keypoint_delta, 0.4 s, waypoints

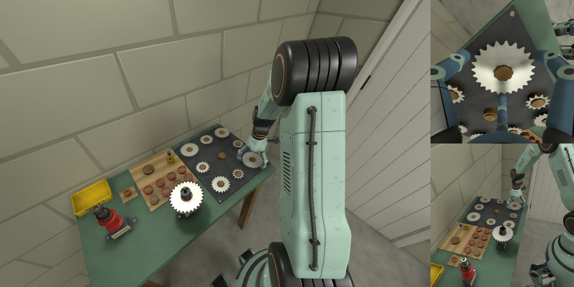R 183 620 510, 0 100 0, -46 1 -89, 109, tips 0 -63 147, 54 31 147, -54 31 147. Base. Camera 645, 0 71 70, 100 0 0

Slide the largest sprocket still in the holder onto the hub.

R500505500498500496502500504t500503500i498499500m501499500
